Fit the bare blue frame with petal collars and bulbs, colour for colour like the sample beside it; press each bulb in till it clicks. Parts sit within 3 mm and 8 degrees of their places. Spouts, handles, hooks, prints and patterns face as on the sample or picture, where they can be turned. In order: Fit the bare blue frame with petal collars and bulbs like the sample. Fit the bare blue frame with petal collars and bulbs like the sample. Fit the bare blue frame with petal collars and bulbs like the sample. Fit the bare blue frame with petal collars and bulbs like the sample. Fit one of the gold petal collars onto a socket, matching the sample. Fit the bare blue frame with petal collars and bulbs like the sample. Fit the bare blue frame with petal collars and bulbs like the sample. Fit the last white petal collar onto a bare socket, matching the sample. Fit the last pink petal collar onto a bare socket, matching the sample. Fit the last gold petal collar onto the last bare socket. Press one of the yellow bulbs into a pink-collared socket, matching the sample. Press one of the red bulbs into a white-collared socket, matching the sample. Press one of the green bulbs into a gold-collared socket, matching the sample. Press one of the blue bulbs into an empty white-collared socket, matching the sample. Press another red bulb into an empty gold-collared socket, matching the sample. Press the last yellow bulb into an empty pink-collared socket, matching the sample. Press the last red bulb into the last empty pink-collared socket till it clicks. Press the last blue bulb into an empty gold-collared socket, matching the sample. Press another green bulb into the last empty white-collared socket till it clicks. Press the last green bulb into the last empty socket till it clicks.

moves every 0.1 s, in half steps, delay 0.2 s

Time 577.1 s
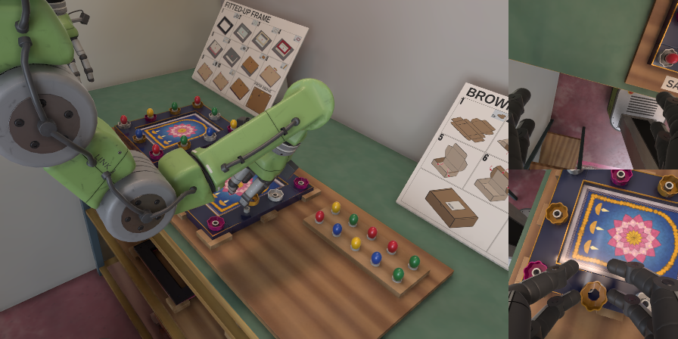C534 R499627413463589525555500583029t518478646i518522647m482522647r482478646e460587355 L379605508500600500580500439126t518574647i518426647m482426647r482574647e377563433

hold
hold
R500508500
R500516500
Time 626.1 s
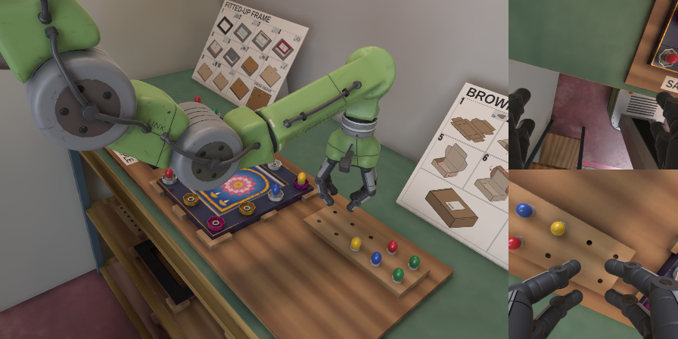C534 R550624401500600500407500536024t519480647i518520646m482520646r482480647e483573364 L379605508500600500580500439126t518574647i518426647m482426647r482574647e377563433

R512520477
R503512490
hold
hold
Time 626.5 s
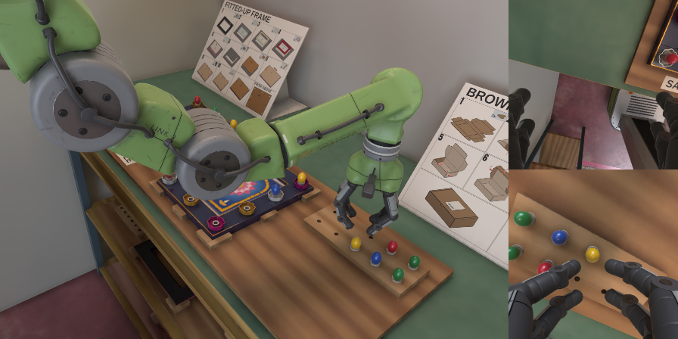C534 R555628393500600500407500536024t519480647i518520646m482520646r482480647e485574362 L379605508500600500580500439126t518574647i518426647m482426647r482574647e377563433

hold
hold
R498500500
hold
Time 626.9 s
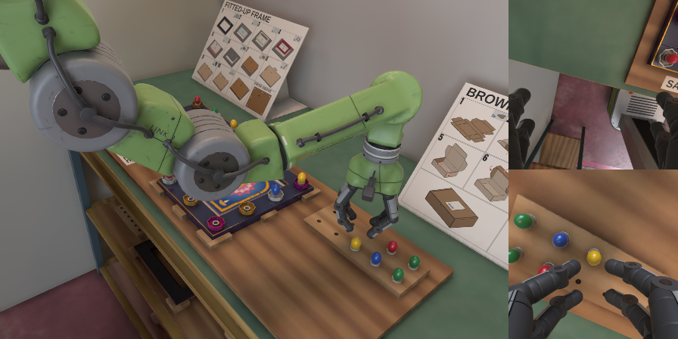C534 R555628393500600500407500536024t519480647i518520646m482520646r482480647e485574362 L379605508500600500580500439126t518574647i518426647m482426647r482574647e377563433

hold
hold
R498512500
R498526500
R498532500
